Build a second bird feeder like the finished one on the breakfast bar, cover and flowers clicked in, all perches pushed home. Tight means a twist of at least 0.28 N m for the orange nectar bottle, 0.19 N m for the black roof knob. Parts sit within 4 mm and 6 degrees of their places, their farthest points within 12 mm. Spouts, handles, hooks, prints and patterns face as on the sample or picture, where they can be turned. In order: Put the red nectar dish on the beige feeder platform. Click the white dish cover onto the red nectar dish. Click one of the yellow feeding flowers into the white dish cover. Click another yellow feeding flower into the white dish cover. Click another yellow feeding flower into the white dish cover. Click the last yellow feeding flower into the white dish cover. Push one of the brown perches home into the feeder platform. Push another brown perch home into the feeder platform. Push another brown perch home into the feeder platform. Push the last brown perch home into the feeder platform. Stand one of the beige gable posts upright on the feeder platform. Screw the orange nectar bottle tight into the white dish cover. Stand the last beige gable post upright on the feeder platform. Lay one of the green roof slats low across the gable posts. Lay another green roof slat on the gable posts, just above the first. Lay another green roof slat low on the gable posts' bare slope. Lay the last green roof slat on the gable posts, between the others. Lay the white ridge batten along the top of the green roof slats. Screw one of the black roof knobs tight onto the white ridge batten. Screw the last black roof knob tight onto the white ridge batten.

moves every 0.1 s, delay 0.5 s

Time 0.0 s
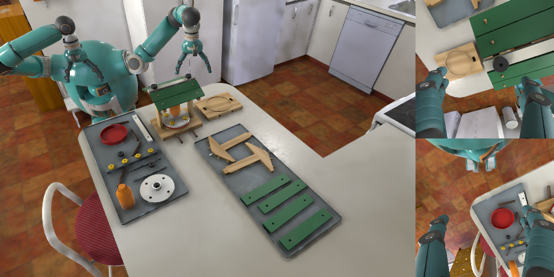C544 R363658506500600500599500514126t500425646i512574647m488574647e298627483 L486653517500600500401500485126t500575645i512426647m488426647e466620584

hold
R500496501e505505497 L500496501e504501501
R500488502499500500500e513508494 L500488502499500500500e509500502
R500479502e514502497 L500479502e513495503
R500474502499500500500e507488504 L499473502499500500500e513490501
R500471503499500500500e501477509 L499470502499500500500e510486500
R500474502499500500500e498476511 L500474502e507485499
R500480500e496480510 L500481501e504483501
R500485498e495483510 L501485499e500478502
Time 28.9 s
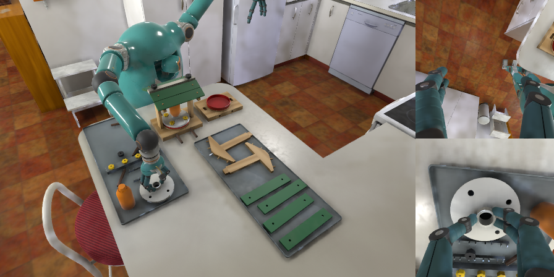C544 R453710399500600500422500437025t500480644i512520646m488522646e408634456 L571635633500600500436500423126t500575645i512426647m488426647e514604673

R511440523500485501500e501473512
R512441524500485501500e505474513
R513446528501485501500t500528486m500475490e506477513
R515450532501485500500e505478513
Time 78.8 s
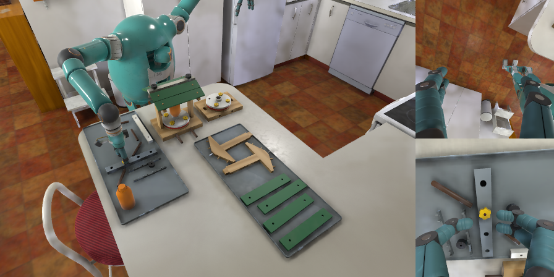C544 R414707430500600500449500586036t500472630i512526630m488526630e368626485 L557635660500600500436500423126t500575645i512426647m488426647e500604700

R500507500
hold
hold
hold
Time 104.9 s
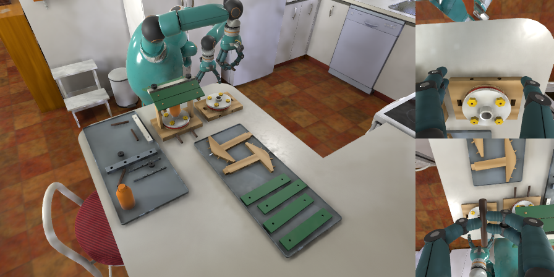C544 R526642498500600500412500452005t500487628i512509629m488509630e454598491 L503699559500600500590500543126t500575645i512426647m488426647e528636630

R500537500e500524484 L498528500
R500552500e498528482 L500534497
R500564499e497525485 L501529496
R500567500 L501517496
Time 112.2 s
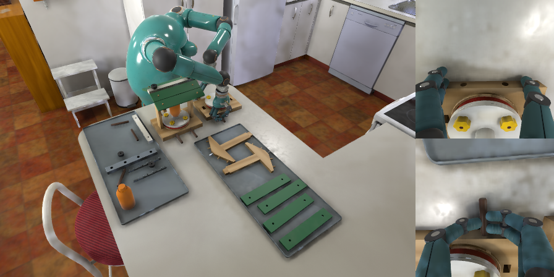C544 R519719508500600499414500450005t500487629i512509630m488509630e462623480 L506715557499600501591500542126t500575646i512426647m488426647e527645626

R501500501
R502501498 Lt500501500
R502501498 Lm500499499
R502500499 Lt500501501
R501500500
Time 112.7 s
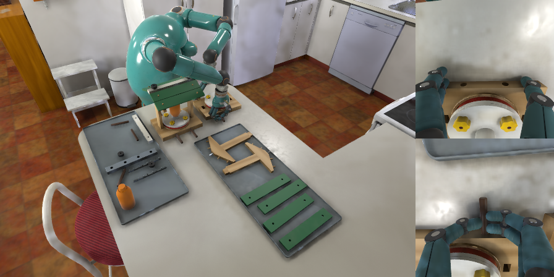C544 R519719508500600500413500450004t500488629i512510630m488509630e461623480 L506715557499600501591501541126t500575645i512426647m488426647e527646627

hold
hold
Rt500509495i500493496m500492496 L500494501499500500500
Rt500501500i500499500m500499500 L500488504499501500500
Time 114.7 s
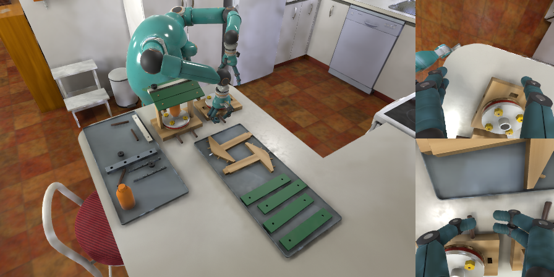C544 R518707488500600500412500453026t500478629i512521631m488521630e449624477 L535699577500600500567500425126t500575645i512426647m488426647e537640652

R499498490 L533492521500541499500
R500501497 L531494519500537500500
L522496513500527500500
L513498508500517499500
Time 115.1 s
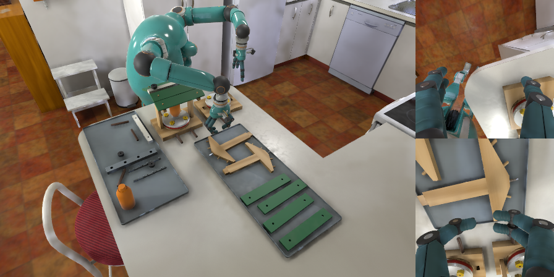C544 R515699461500600501409500459026t500478629i512521631m488521630e444625476 L550695587500600500510500401126t500575645i512426647m488426647e538640660

L506499504500508499500
hold
hold
L499501499500500500500
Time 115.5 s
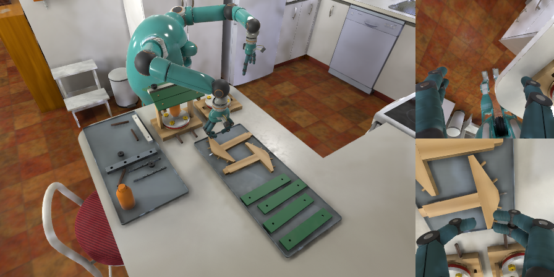C544 R514698455500600500408500460026t500478629i512521631m488521630e445624477 L564691596499600500453500412126t500575645i512426647m488426647e539640665

hold
hold
hold
hold
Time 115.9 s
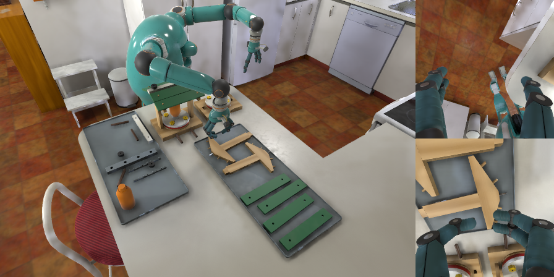C544 R514698455500600500408500460026t500478629i512521631m488521630e445624477 L567690598500600500440500420126t500575645i512426647m488426647e539639666

hold
B500499496
B500494486
L499500499 B499488472
R499501498 B498482458
B498477445
B497473436
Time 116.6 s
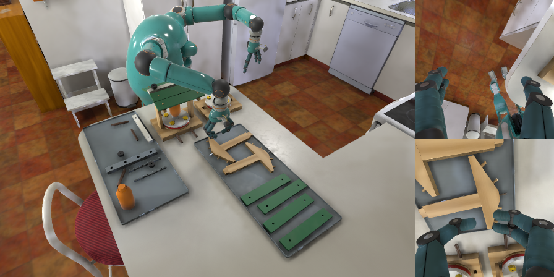C544 R514698455500600500408500460026t500478629i512521631m488521630e445624477 L567691598500600500440500420126t500575645i512426647m488426647e539640666

B497471430
B496470427
B496470427
B497471431
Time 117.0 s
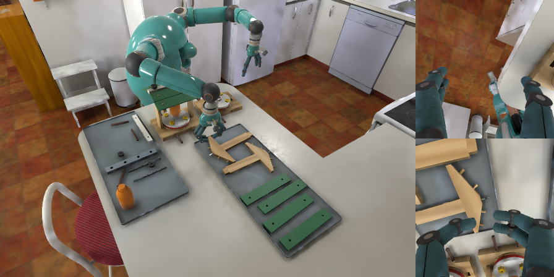C544 R501698446500600500406500467026t500478629i512521631m488521630e433624472 L565691584500600500434499425126t500575645i512426647m488426647e541640654

B498474438
B498478448
B498484461
B499490475
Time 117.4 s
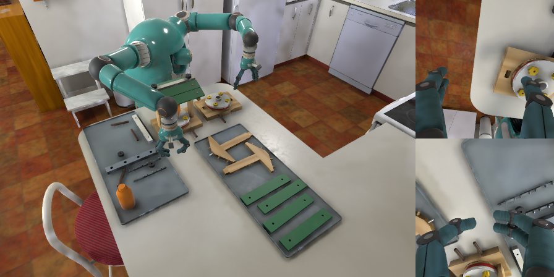C544 R462698424500600500401500487026t500478629i512521631m488521630e401624465 L552691547500600500420500440126t500575645i512426647m488426647e544640621

B500496490
hold
hold
hold
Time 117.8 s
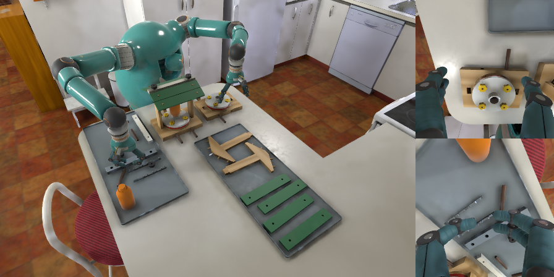C544 R422698412500600500400500506026t500478629i512521631m488521630e370625463 L534691516500600500410500456126t500575645i512426647m488426647e540640590

hold
hold
hold
hold
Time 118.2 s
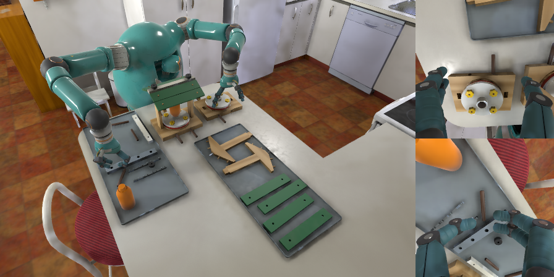C544 R413698411500600500401500510026t500478629i512521631m488521630e363624464 L529691509500600500408500460126t500575645i512426647m488426647e538640583

hold
hold
Re502496501
hold
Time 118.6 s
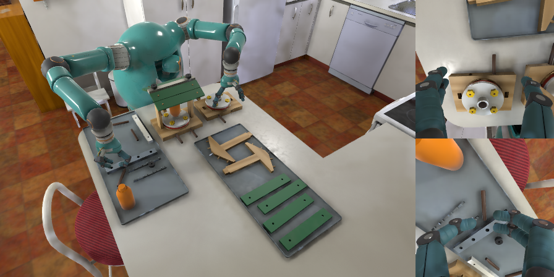C544 R413698411500600500401500510026t500478629i512521631m488521630e363624464 L529691510500600500409500460126t500575645i512426647m488426647e538640583

Re505492501
R499500500
Re504493501
hold
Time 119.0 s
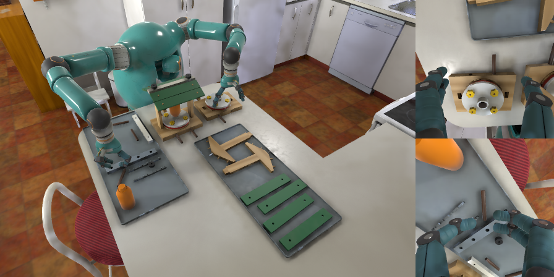C544 R413698411500600500401500510026t500478629i512521631m488521630e363624464 L529691510500600500408500460126t500575645i512426647m488426647e538640583

hold
hold
R500513501 L501505500
R500526502500501500500e502507496 L503513499
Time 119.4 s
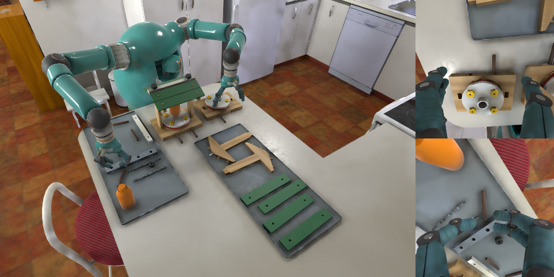C544 R413698411500600500400500510026t500478629i512521631m488521630e365622464 L529691510500600500408500460126t500575645i512426647m488426647e538639583

R500531502e503510495 L506529498
R501527501e503509495 L508542498
R501516501 L507546502
L503537504
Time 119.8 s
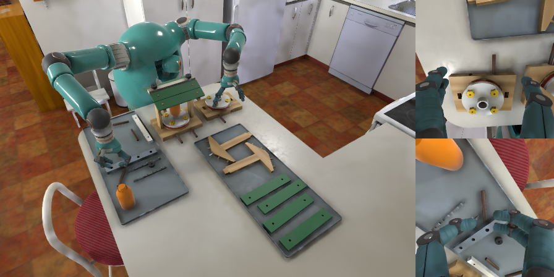C544 R413698411500600500400500510026t500478629i512521631m488521630e365621465 L529691509500600500408500460126t500575645i512426647m488426647e538640583

L499527506
L499516505
L499506502
R500501500 L500503501
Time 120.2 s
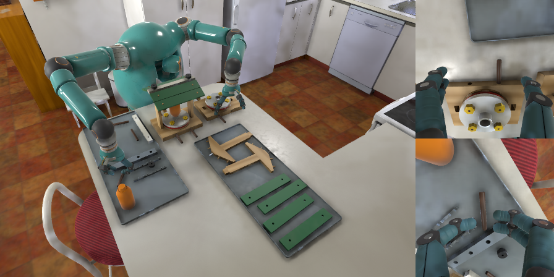C544 R413710411499600500401499511026t500478629i512521631m488521630e367624463 L532705509500600500409500460126t500575645i512426647m488426647e538646583

L500500500
hold
hold
hold
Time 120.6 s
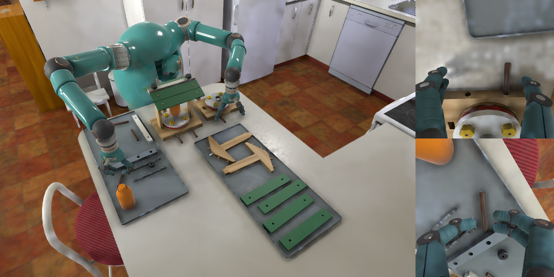C544 R413710412500600500401500511026t500478629i512521631m488521630e367624463 L532715511500600500408500460126t500575645i512426647m488426647e539652585

L501499500
hold
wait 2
R500505498t500501501i500499500m500499501
R500511497
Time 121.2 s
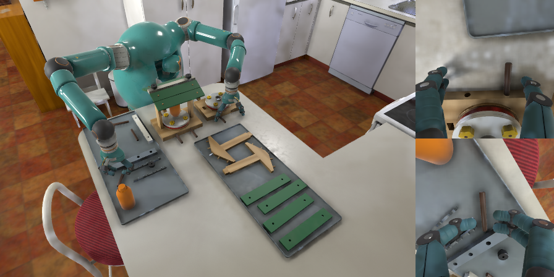C544 R413711412500600500401500511026t500478629i512521631m488521630e367624463 L532715511500600500409500460126t500575645i512426647m488426647e540652585

R500517497t500501500m500499500e505507495
R501520497500499499500e503510495
R500516498e503508496
R500508500e501504498
R500503500e500502499
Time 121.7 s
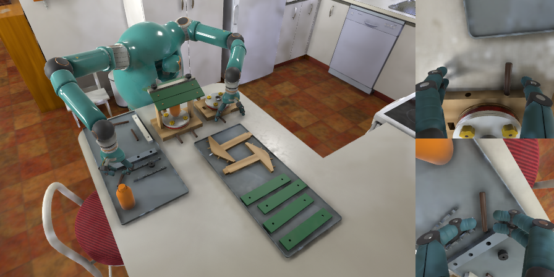C544 R413711411500600500401500511026t500478629i512521631m488521630e367625462 L532715511500600500409500460126t500575645i512426647m488426647e540652585

R500501500
hold
L500500500500501500500
hold
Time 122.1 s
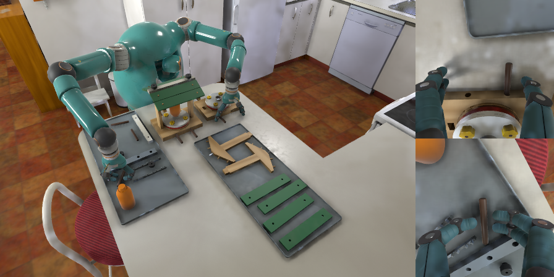C544 R413719410500600500401500510024t500479629i512520631m488520630e369628461 L532715511500600500409500460126t500575645i512426647m488426647e540652585

hold
R500501501
R499502501501500501500
R499502500
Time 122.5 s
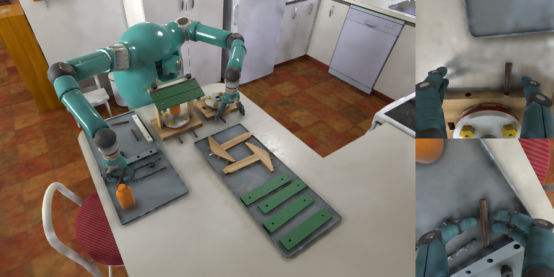C544 R413719410501600500401501510024t500479629i512520631m488520630e369628460 L532715511500600500409500460126t500575645i512426647m488426647e540652585

hold
R500502500
Rm500501501
Rt500503501i500496501m500496501
Rt500504500
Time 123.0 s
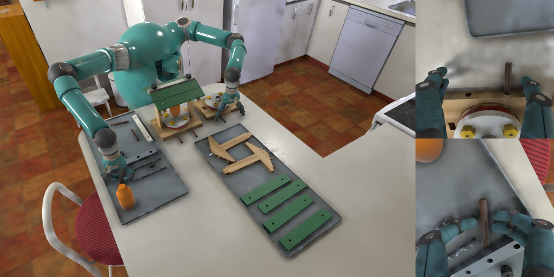C544 R413719410500600500401500510024t500479629i512520630m488519630e369628460 L532715511500600500408500460126t500575645i512426647m488426647e540652585

Rt500504500i500495500m500495500
Rt500504500i500495500m500495500
Ri500495500m500495500
Rt500503500i500496500m500495500
Rt500503500i500496500m500495500
Rt500499500i500496500m500495500
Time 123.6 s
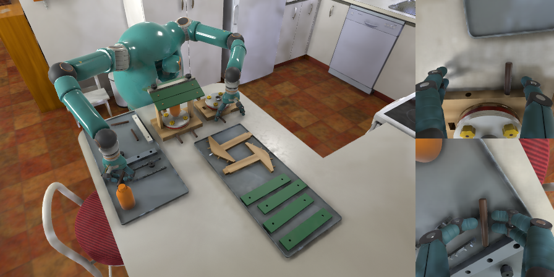C544 R413719410500600501401500510019t500481629i512517630m488517631e370628460 L532715511500600500408500460126t500575645i512426647m488426647e540652585

R499502500t500502499i500498499m500498499
Rt500509495i500493496m500493496
Rt500516490i500489493m500489493
Rt500517488i500487492m500487492
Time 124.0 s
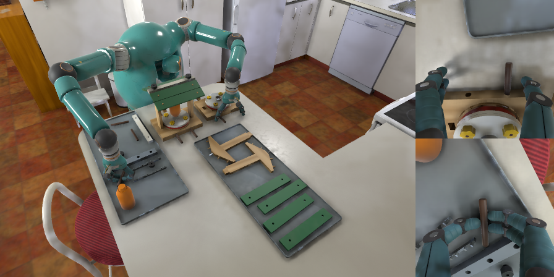C544 R413719410500600501401500510010t500485629i512512630m488512630e370628460 L532715511500600500408500460126t500575645i512426647m488426647e540652585

Rt500517489i500486492m500486492
hold
Rt500516490
hold
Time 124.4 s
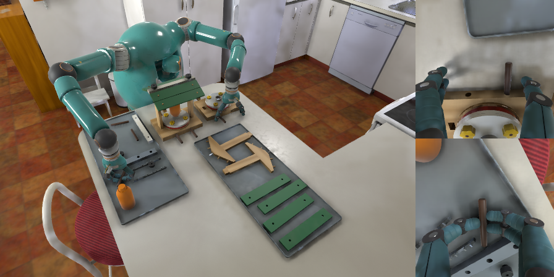C544 R413720410500600501401500510007t500485629i512510630m488509630e370628460 L532715511500600500408500460126t500575645i512426647m488426647e540652585

hold
R501493501
R502484502500498500500
R506468506500492500500
R511454512500485500500
R516445517500478500500
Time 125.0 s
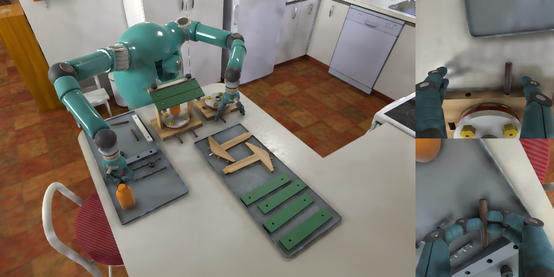C544 R413720410500600501401500510005t500488628i512510629m488509629e370628460 L532715511500600500408500460126t500575645i512426647m488426647e540652585

R520442520500474500500
R522441523500472500500
R522443524501472501500
R523446527501472501500
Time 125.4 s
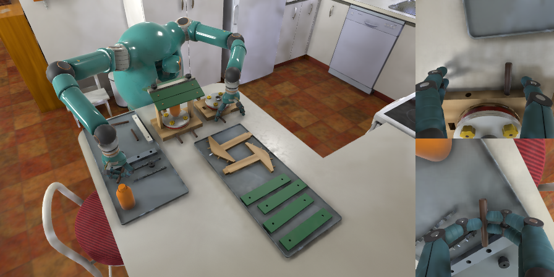C544 R414713412500600501400500505005t500488628i512510629m488509630e367627462 L532715511500600500408500460126t500575645i512426647m488426647e540652585

R525450531501471500500
R526456536500471500500
R529462542500472500500e514484501
R531470546501472500500e517483501
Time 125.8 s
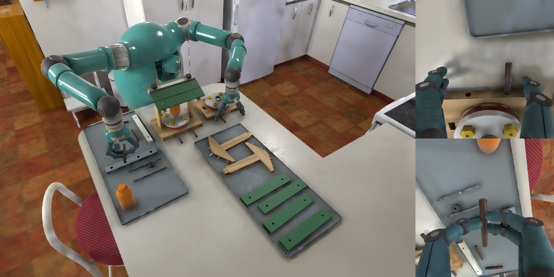C544 R422688420500600500405500469005t500488628i512510629m488509630e363623465 L532715511500600500408500460126t500575645i512426647m488426647e540652585

R534476550501471500500e522483500
R538484551501472501500e528484499
R541488550501472500500e533483500
R544494549501472500500e539483501
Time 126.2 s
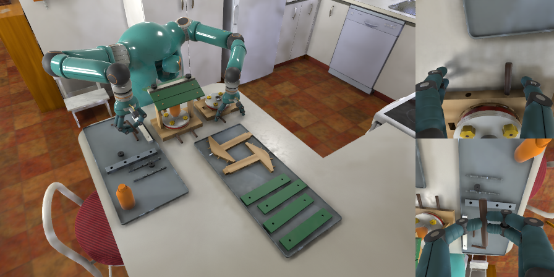C544 R433666433500600500427500432005t500488628i512510629m488509630e367618465 L532715511500600500408500460126t500575645i512426647m488426647e540652585

R545497549501472500500e542484503
R543499551500472500500e544484506
R541501553500471500500e546488507
R537499555501471499500t500516490m500485491e544489510
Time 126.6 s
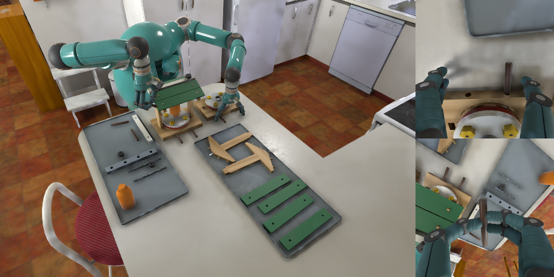C544 R448655454499600500461500408005t500488628i512510629m488509630e376611465 L532715511500600500408500460126t500575645i512426647m488426647e540652585

R533501558501471499500e544490513
R528501559501472500500e542490515 L500501500
R525501561501472500500e542492519
R523503562501472499500e541494521
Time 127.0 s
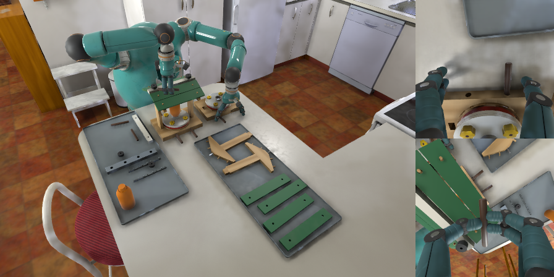C544 R467654475499600500502500400005t500488628i512510629m488509630e394604466 L532715511500600500408500460126t500575645i512426647m488426647e540652585

R522509562500472500500e544498523
R523514559500472500500e546502526
R525521557501471500500e546507527
R525529552501471500500
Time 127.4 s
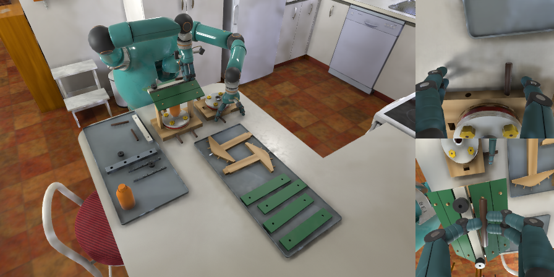C544 R481654500499600499544500410005t500488628i512510629m488509630e413599472 L532715511500600500408500460126t500575645i512426647m488426647e540652585

R522536547501472500500
R519543541501472500500
R516548536501472499500e534526521
R513553532501472499500e531528520
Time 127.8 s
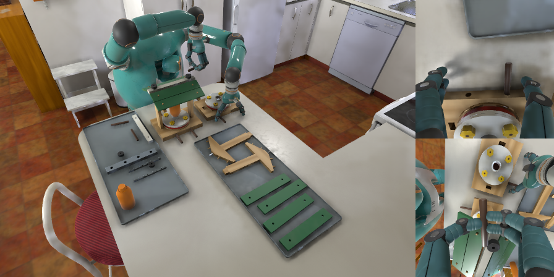C544 R491657526499600499577500436005t500488628i512510629m488509630e433598482 L532715511500600500408500460126t500575645i512426647m488426647e540652585

R512557530500471499500e530533521
R511559528500471500500e528538520
R510558527501472500500e524538522
R509557522501476500500
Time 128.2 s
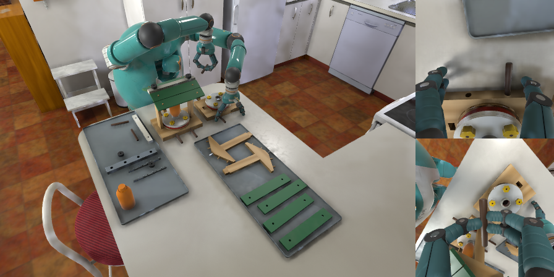C544 R501672547499600499597501475005t500488628i512510629m488509630e452606493 L532715511500600500408500460126t500575645i512426647m488426647e539652585

R508550516500480499500
R506537509500488499500
R504521503500495499500
R501508500
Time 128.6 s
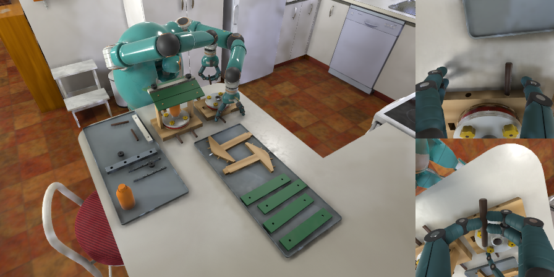C544 R507696561499600499599501517005t500488628i512510629m488509630e465620503 L532714511500600500408500460126t500575645i512426647m488426647e540652585

R500502499500499500500
hold
hold
R499500501501500499500 L499500501
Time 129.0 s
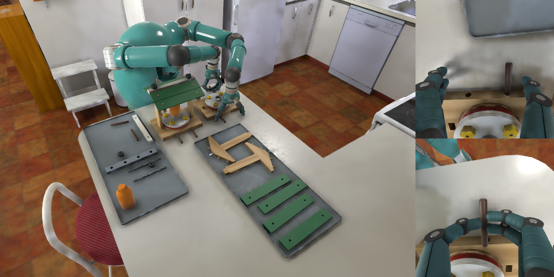C544 R511717568499600499590501545005t500488628i512510629m488509630e472634510 L532715511500600500408500460126t500575645i512426647m488426647e540652585

L498500503
R499500501501499500500 L496500505
R500500500501499500500 L495500506500499500500
R501500497 L494500506
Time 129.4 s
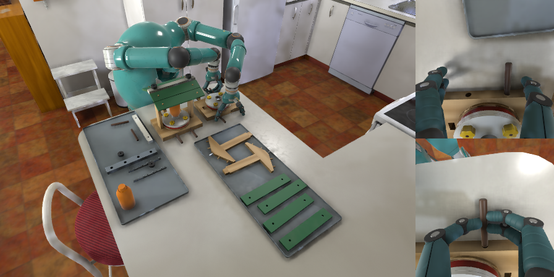C544 R511719568500600499589501546005t500488628i512510629m488509630e472636510 L532715511500600500408500460126t500575645i512426647m488426647e540652585

R502500495 L494500506
R502500495 L495500505
R502500495
R502500496 L499500501
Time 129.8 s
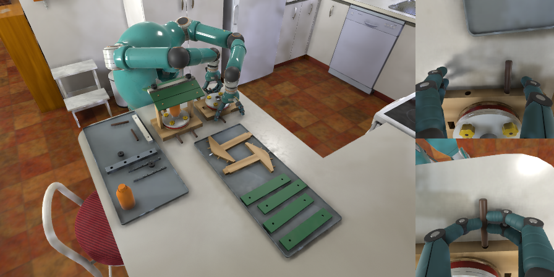C544 R511719568500600500588500547005t500488628i512510629m488509630e472636510 L531715512500600500408500460126t500575645i512426647m488426647e540652586

R502500497
hold
Lt500500501
hold
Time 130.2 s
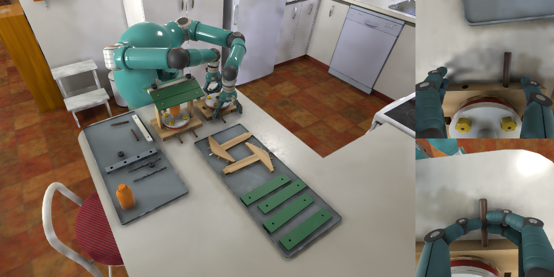C544 R511719567501600501588499547005t500488628i512510629m488509630e471636508 L529715515500600500409500460126t500575645i512426647m488426647e541652588

Lt500499501
hold
R502500496t500515491i500485491m500485490 Lt500499500
R504500493
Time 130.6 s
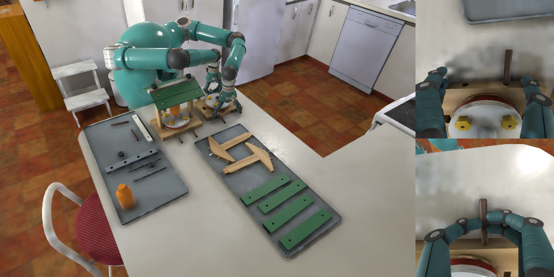C544 R512719566500600501588499547005t500488628i512510629m488509630e471636508 L529715515500600500409500460126t500575645i512426647m488426647e541652588

R506500488
R508500485
R510500483 Lt500499500
R509500483
R508500485 Lm500501500
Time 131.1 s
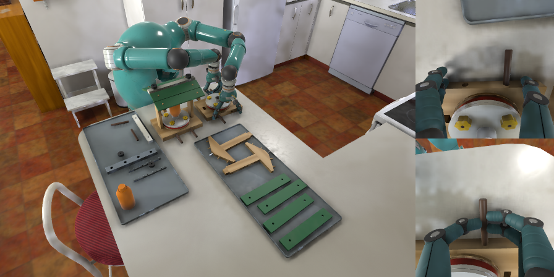C544 R512719565500600501588499547005t500488628i512510629m488509630e471636508 L528715515500600500409500460126t500575646i512426647m488426647e541652588

R507500486499500499500
R506500487t500516489i500486492m500486492
Lt500501499
R505500491 Lm500499500
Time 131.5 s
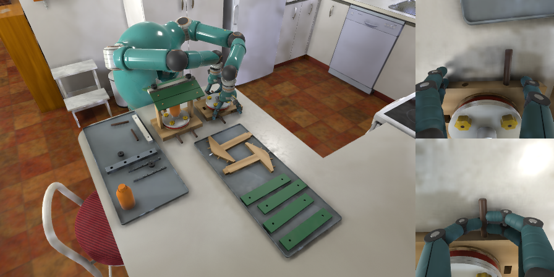C544 R515719561500600501588499548005t500488628i512509629m488509629e470637505 L529715514500600499408500460126t500575646i512426647m488426647e541652588

R503500493 Lt500502499
R501500497
R499500500
R499500501
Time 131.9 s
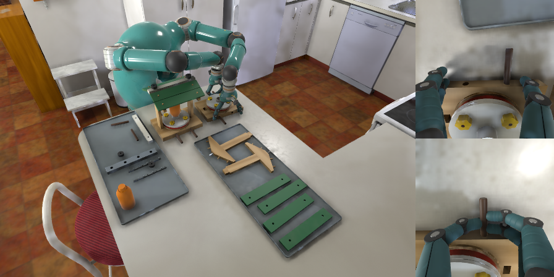C544 R515719559500600501587499548005t500488628i512510630m488509629e470637504 L529714513501600498408500461126t500574646i512426647m488427647e541652588

R500500501 Lt500502499m500498499
hold
Lt500503500
hold
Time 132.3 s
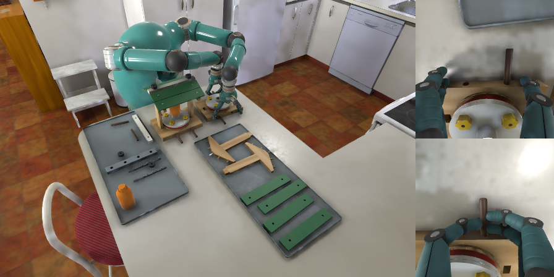C544 R515719560501600501588499548005t500488628i512510630m488509630e470637505 L529714514500600499408500461126t500574645i512426647m488427647e541652588

Lm500498499
Rt500513492i500489494m500489494
Rt500504497i500496498m500496498 L501495500
Rt500499500i500501500m500501500 L502488498t500500499
Rt500498500i500502500m500502500 L505475500500498500500m500497499
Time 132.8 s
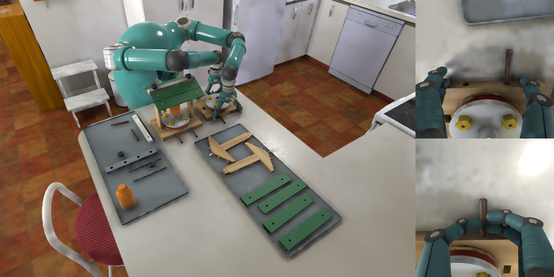C544 R515719561501600500588499548005t500488628i512510630m488509630e470637505 L529715514500600500408500460126t500575645i512426647m488427647e541652588

Rt500497500i500503500m500503500 L508464506500496499500
Rt500496500i500504500m500504500 L511458518500492499500t500499500m500499500
Rt500491501i500510500m500510500 L513455531500489500500m500501500
Rt500494501i500508500 L514453539500488501500m500502501
